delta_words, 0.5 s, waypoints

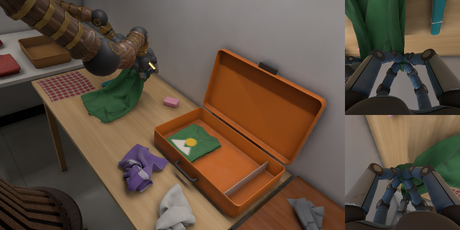R -85 690 1238, 8 88 47, -99 3 10, 11, tips 0 -16 175, 12 0 173, -2 15 174, -13 -2 173. L -185 691 1325, 45 88 13, -87 40 30, 8, tips 0 15 176, 14 1 174, 3 -13 175, -12 0 174. Base. Camera 850, 5 61 79, 100 -8 0

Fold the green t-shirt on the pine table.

R down 53 close 11t500515491i481500487m502479487r520502486 L down 53 tipaway 0 close 8t500484490i479498486m498523485r521499486 B500500500
